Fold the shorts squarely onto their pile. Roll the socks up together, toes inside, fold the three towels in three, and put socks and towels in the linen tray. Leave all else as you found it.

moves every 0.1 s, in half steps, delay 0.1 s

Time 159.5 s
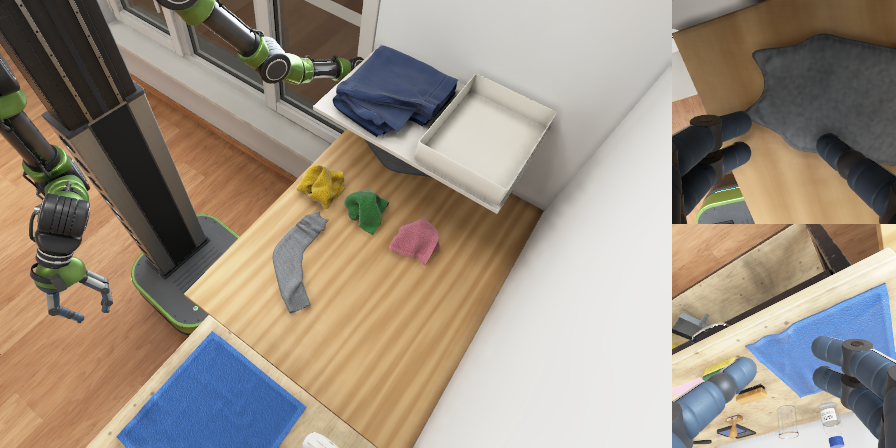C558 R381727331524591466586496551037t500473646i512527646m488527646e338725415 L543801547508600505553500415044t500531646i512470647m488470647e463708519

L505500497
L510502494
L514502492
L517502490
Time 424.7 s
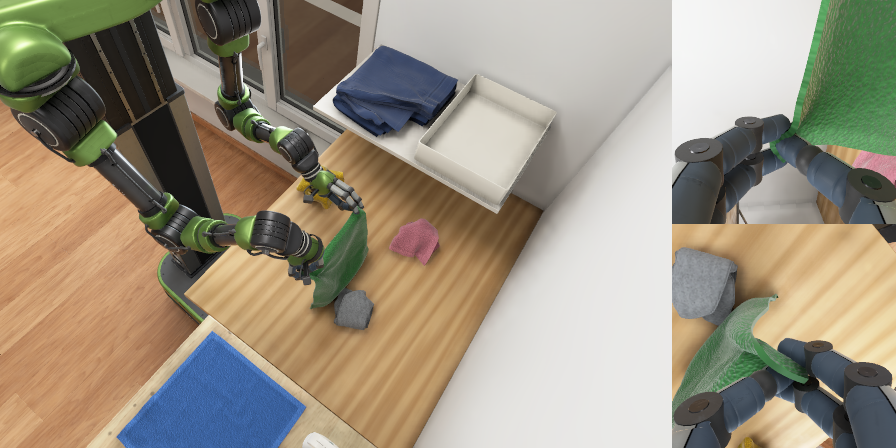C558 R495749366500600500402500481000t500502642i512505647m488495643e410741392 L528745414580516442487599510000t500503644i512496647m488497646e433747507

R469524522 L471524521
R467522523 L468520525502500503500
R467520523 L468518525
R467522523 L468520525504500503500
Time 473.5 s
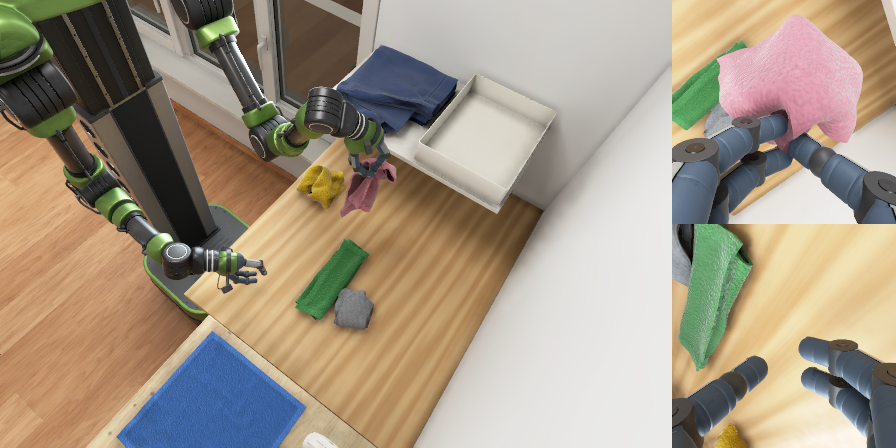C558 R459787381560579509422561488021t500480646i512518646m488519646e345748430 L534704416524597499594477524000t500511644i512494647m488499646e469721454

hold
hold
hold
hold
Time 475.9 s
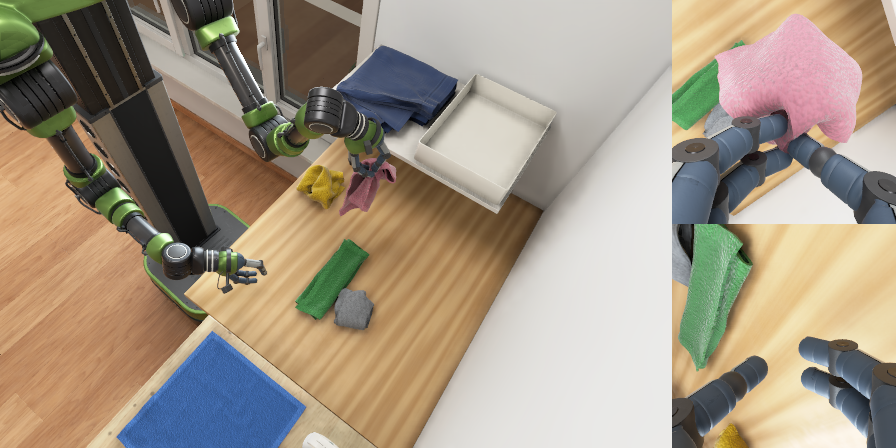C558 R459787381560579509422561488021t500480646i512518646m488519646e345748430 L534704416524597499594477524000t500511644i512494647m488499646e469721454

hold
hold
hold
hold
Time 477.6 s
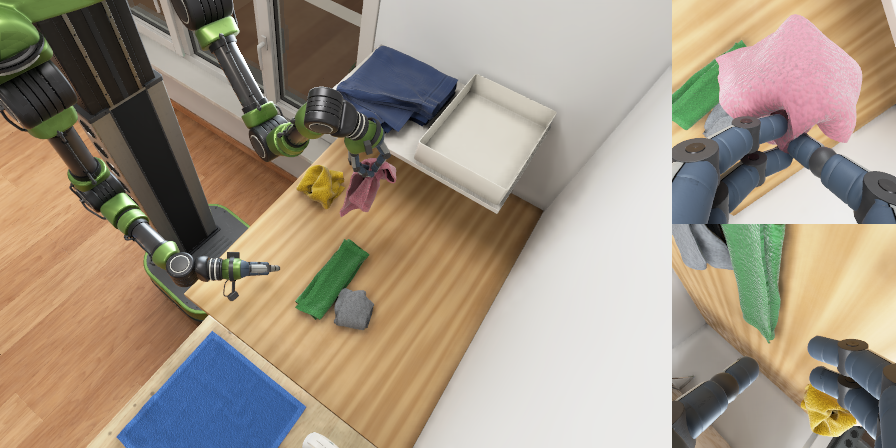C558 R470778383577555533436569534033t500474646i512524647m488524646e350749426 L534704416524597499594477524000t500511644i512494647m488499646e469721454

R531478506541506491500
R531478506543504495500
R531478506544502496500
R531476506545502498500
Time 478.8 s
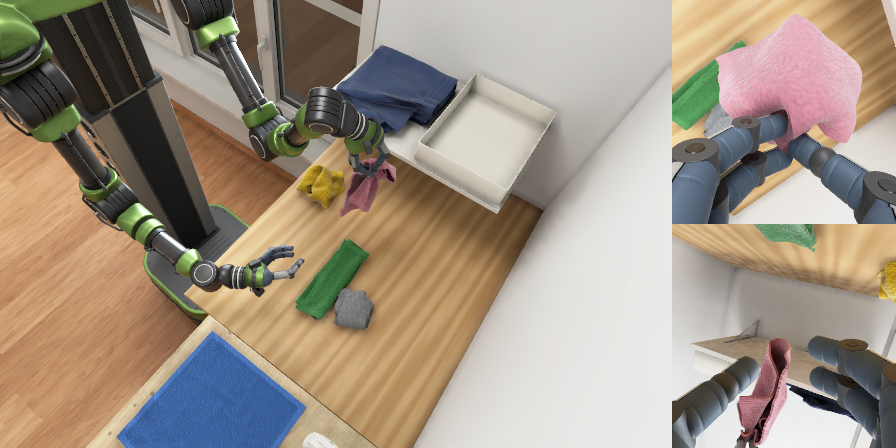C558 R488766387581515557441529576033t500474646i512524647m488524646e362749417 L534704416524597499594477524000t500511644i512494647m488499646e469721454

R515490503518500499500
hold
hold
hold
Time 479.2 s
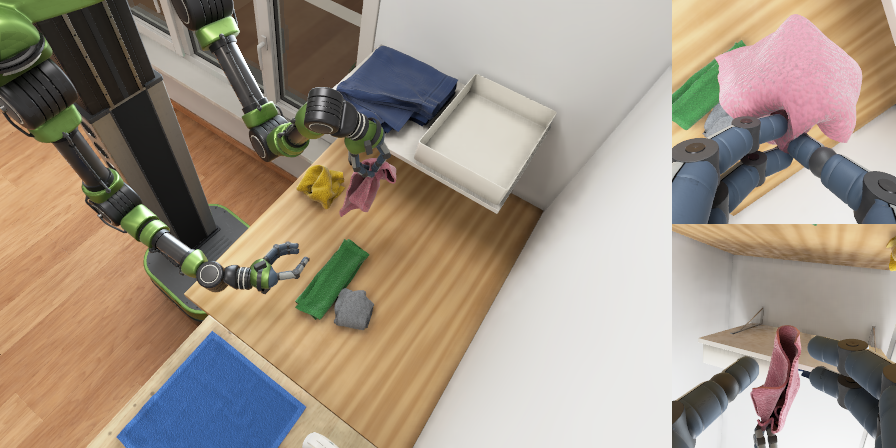C558 R490765387581510558441523578033t500474646i512524647m488524646e363749416 L534704416524597499594477524000t500511644i512494647m488499646e469721454

hold
R507498512t500503499i500498500m500498500
R517498523t500512496i500491498m500492498
R532498537t500504499i500498500m500498500
R544496546t500512496i500491497m500491497
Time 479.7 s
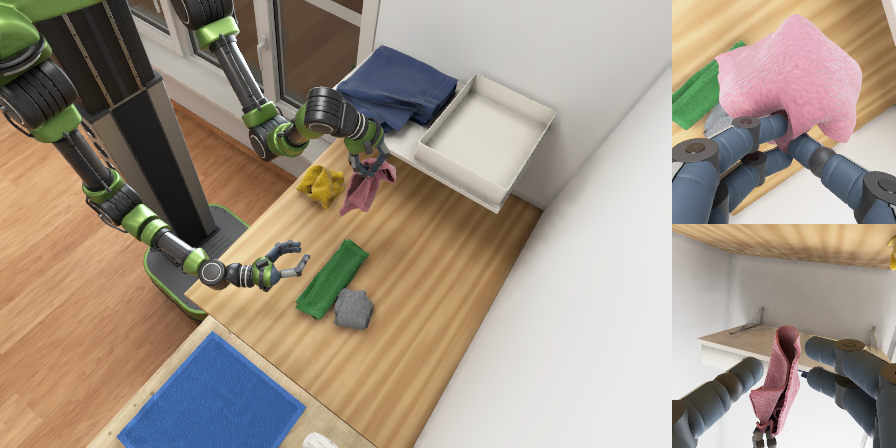C558 R492765390581510558441523578021t500482643i512519646m488520646e364749416 L534704416524597499594477524000t500511644i512494647m488499646e469721454

R551496554t500496502i500502501m500501501
R552496556
R546496550
R536496540
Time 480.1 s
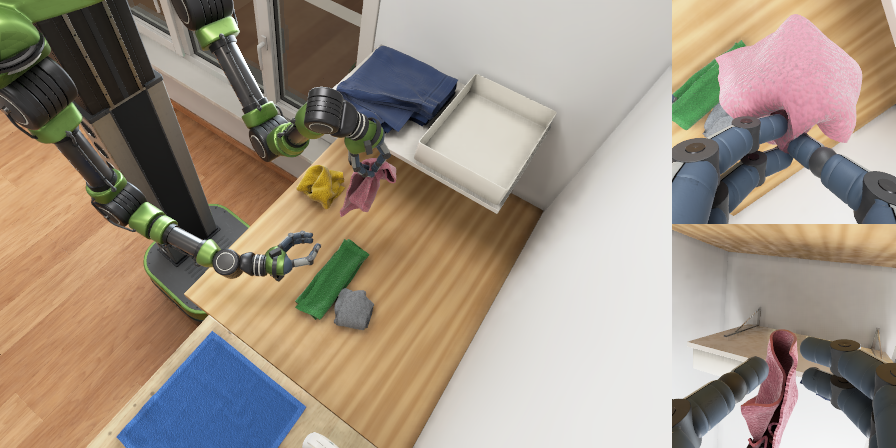C558 R501764398581510558441523578025t500479645i512520646m488520646e368748416 L534704416524597499594477524000t500511644i512494647m488499646e469721454

R521498525
hold
hold
hold
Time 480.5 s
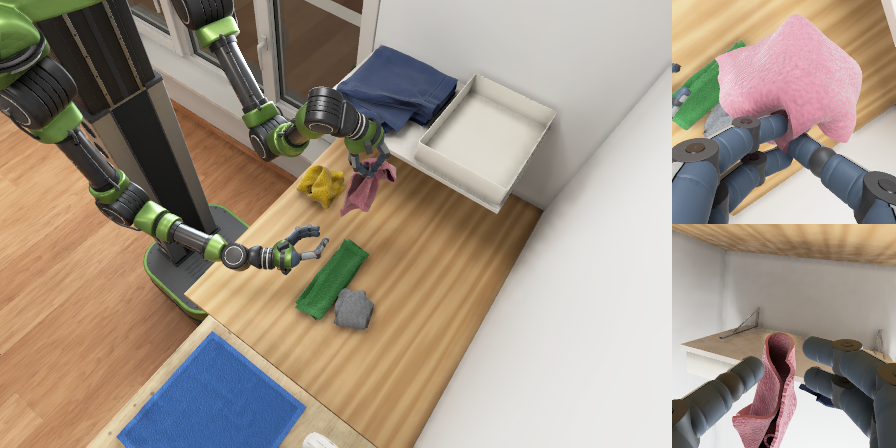C558 R504764402581511558441523578026t500478645i512521647m488521646e369748416 L534704416524597499594477524000t500511644i512494647m488499646e469721454

hold
R504492507
R509484516
R516472525
R523464533
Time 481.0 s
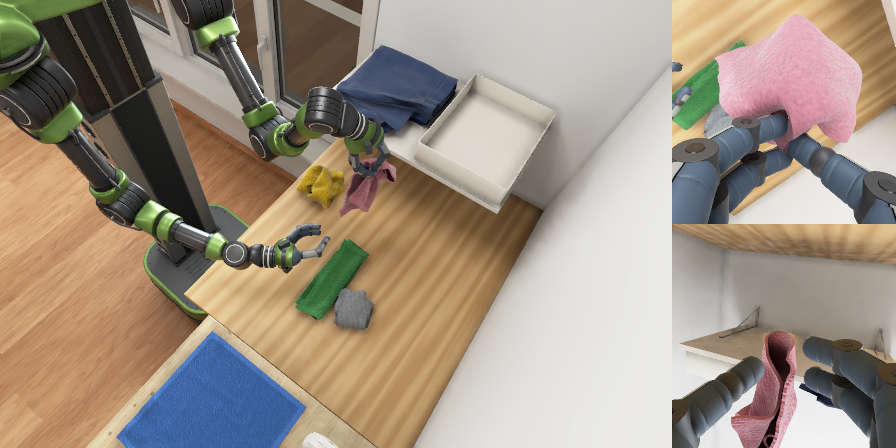C558 R506761404581511558441523578026t500478645i512521647m488521646e369748416 L534704416524597499594477524000t500511644i512494647m488499646e469721454

R529462539
R533466543
R536474544
R539482545
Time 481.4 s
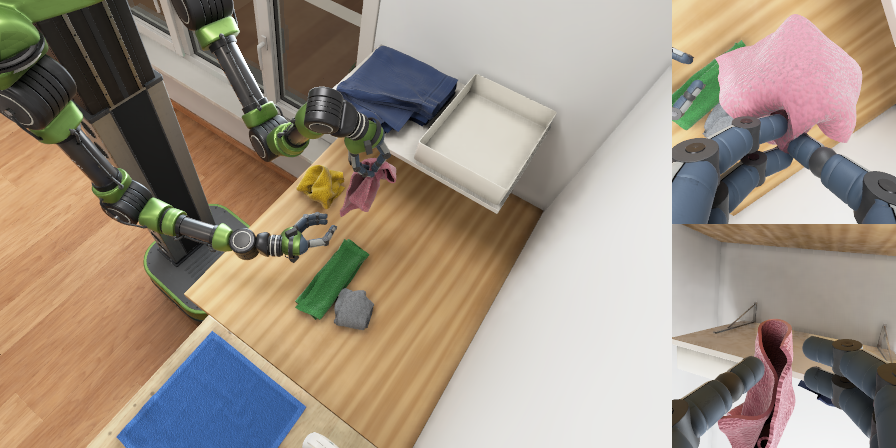C558 R511757410581511558441523578026t500478645i512521647m488521646e372748416 L534704416524597499594477524000t500511644i512494647m488499646e469721454

R543488545498500501500
R544492542
R540494535
R531496526
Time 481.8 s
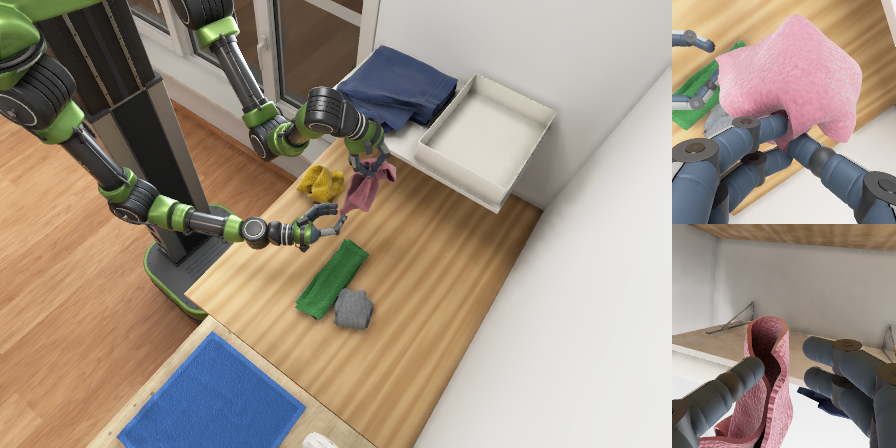C558 R518755417581511558441523577026t500478645i512521647m488521646e378747416 L534704416524597499594477524000t500511644i512494647m488499646e469721454

R519498514
hold
hold
hold
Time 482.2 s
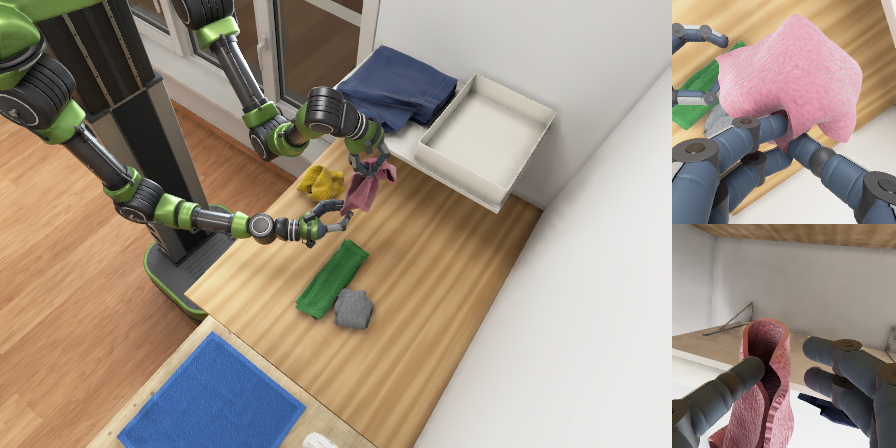C558 R521755419581511558441523577026t500478645i512521647m488521646e380746416 L534704416524597499594477524000t500511644i512494647m488499646e469721454

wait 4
R496496500
hold
hold
hold
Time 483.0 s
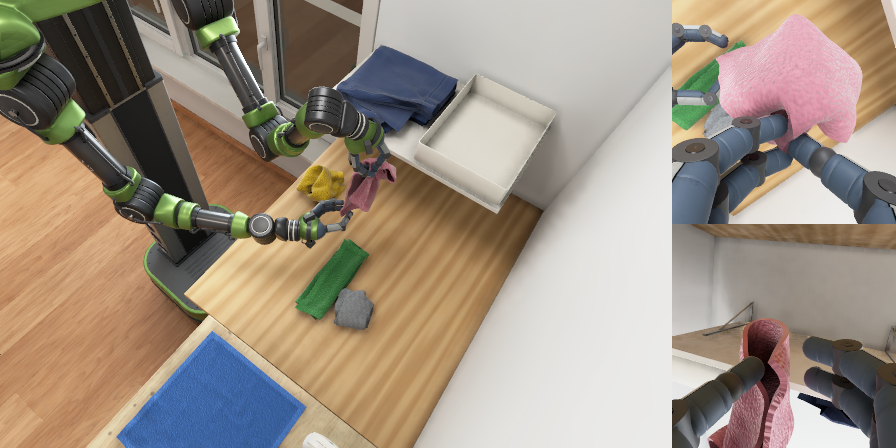C558 R520755419581511558441523577026t500478645i512521647m488521646e380746416 L534704416524597499594477524000t500511644i512494647m488499646e469721454

R498498501
hold
Rt500505500i500495500m500495500
hold
Ri500495500
Rt500505500i500495500m500495500
Rt500505500i500495500m500495500
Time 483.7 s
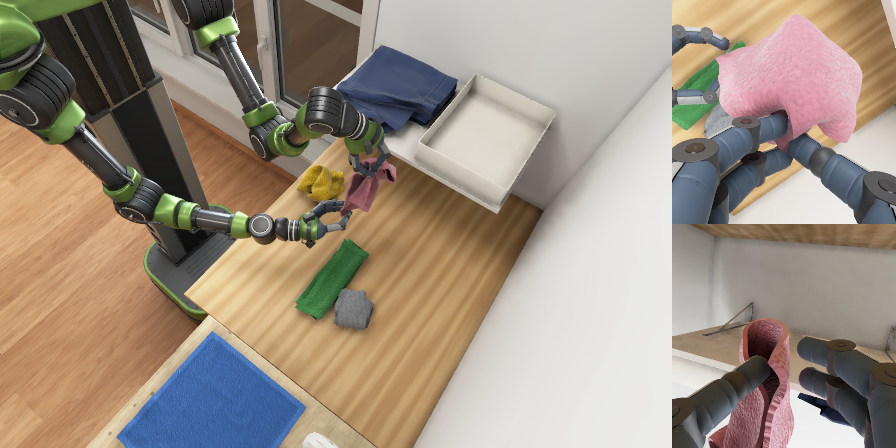C558 R520755419581511558441523577017t500482645i512516647m488516646e380746416 L534704416524597499594477524000t500511644i512494647m488499646e469721454

Rt500505500i500495500
Rt500505500i500495500m500495500
Rt500505500i500495500m500495500
Rt500505500i500495500m500495500
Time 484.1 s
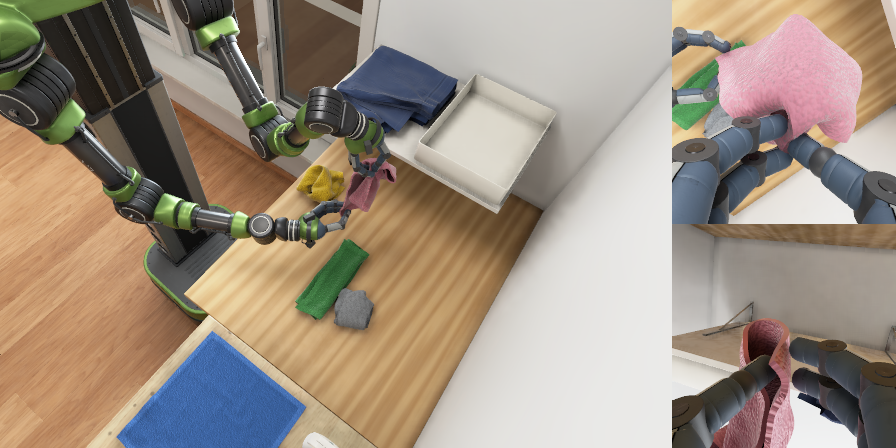C558 R520755419581511558441523577006t500488645i512511647m488511647e380746416 L534704416524597499594477524000t500511644i512494647m488499646e469721454

Rt500505500i500495500m500495500
Rt500505500i500495500m500495500
Rt500506500i500494500m500494500
Rt500504499i500493499m500493499
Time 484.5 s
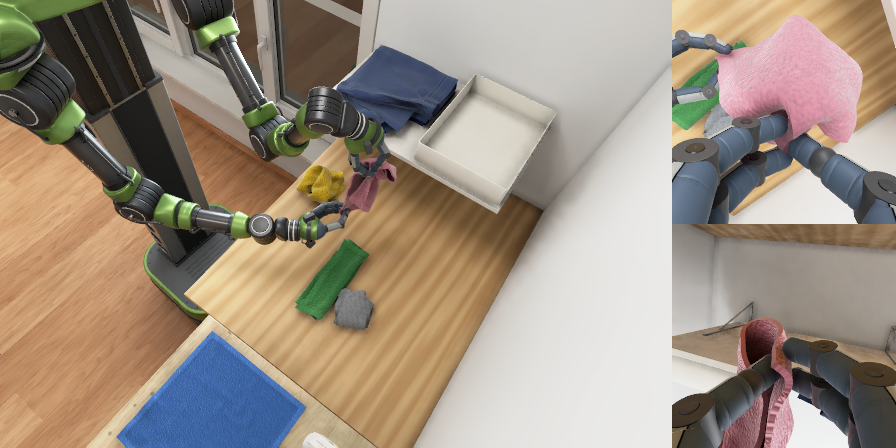C558 R520755419581511558441523577000t500492647i512507648m488508648e380746416 L534704416524597499594477524000t500511644i512494647m488499646e469721454

Ri500496498m500497498
Rt500516492i500487494m500487494
Rt500527485i500479489m500479489
Rt500534477i500472484m500473484
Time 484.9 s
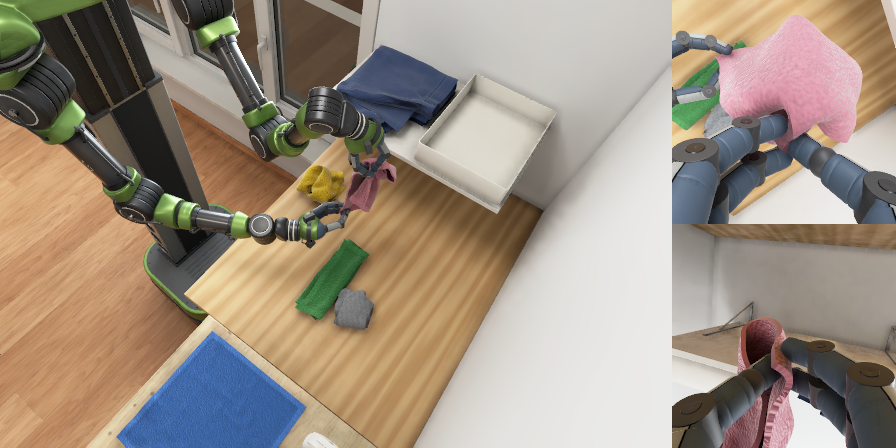C558 R520755419581511558441523577000t500493646i512505648m488506647e380746416 L534704416524597499594477524000t500511644i512494647m488499646e469721454

Rm500473485
Rt500531479i500475485
hold
hold
hold
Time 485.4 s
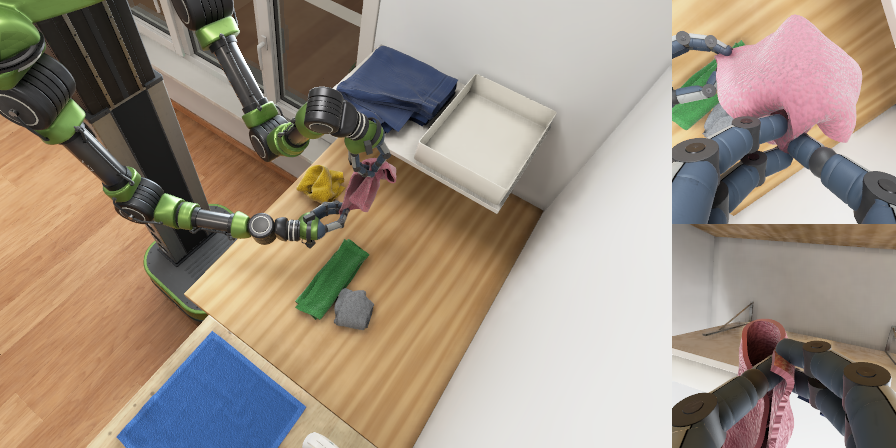C558 R520755419581511558441523577000t500494645i512503647m488506647e380746416 L534704416524597499594477524000t500511644i512494647m488499646e469721454

hold
R494498494497500499500 L497500504494496497500
R489496485496498500500 L496502505487490493500
R482496476489494501500 L495506507478484489500
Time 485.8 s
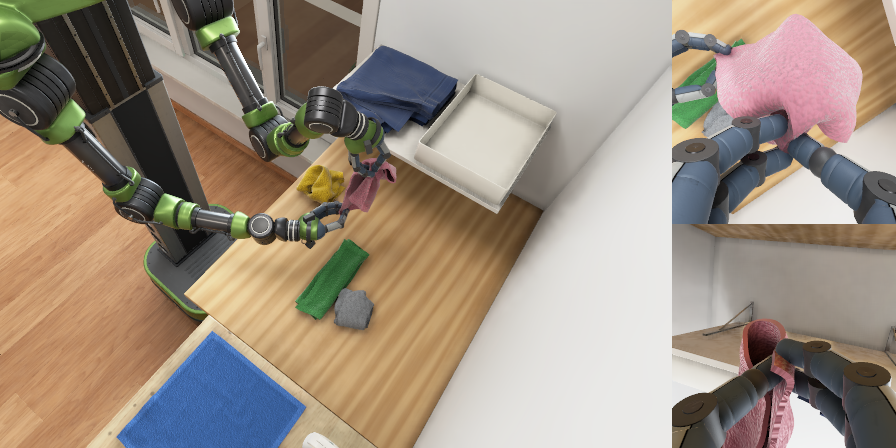C558 R520755418581512558441524577000t500494645i512503647m488506647e380746416 L534705417525597497593476527000t500511644i512494647m488499646e468722455

R478494469486492503500 L493508508472478486500
R475494464484490504500 L492510511466474484500
R474494462484490504500 L492512511464472485500
R474492462484490504500 L490514510463472484500
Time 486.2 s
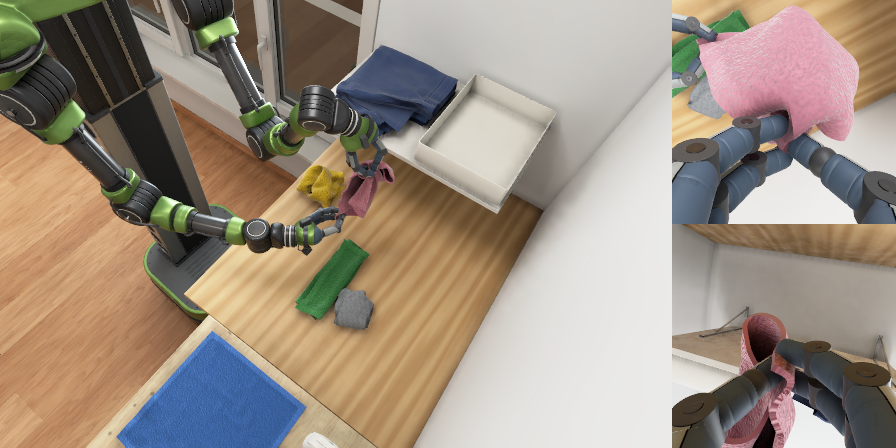C558 R516755412577518561437529572000t500494645i512503647m488506647e379746415 L533706418534592484587475544000t500511644i512494646m488499646e465727459

R474492462484490504500 L490516510463472484500
R474490462483488503500 L489518509465472483500
R476490461483488503500 L490518510465472483500
R476490461483490503500 L489520509463472484500
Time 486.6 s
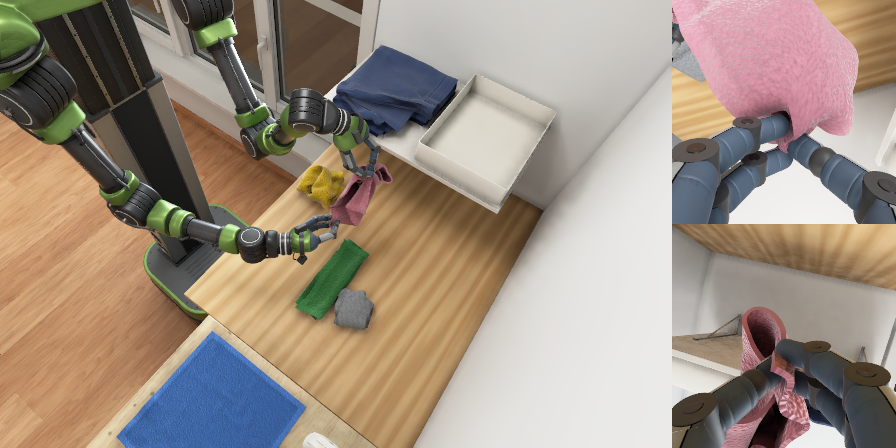C558 R512754405573526564432534564000t500494645i512503646m488506647e379746412 L532709419547584472576478562000t500510644i512495646m488500645e459734465

R476490461484490504500 L490520508463472484500
R475488464482490505500 L490520508463472486500
R475488464482490505500 L491520509463474491500
R477486467481490506500 L490518508463474500500
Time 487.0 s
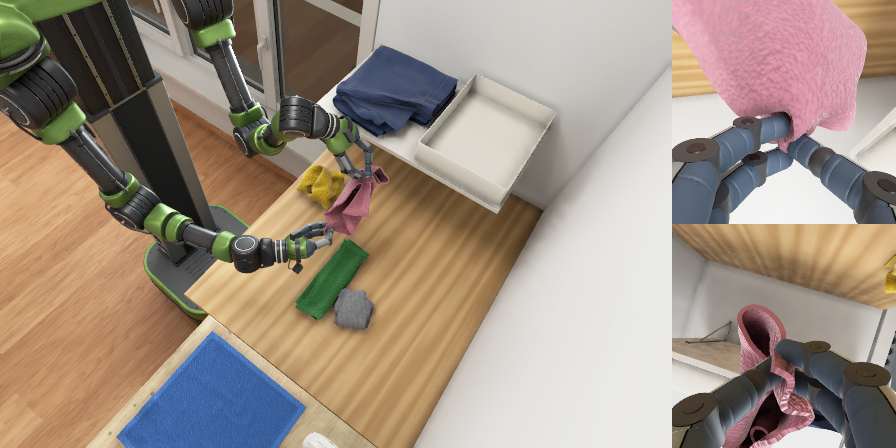C558 R509752399568534565427539557000t500494645i512503646m488506647e379746410 L531713420558573464563488577000t500510644i512495646m488500645e452739472

R481486470480490504500 L492518507463476507500
R481484470478490505500 L492516507461476512500
R481484470478490505500 L492518507459478513500
R479480470478492505500 L490518506459478516500
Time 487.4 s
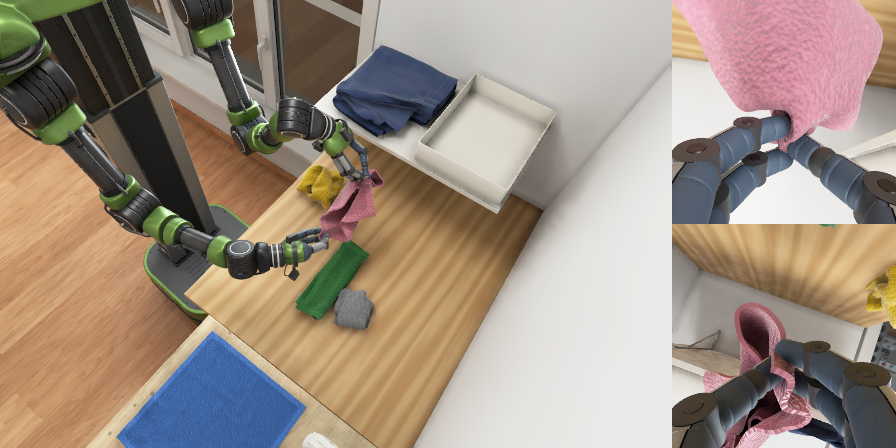C558 R505750394564544564423543547000t500495645i512503646m488505647e381745408 L530716420561566456552509585000t500510644i512495646m488500645e451741475

R479478470479492507500 L490520506459478516500
R479476470477492508500 L489520504460478515500
R481476470477492508500 L489522504459478513500
R481476470477492508500 L489522504459478513500
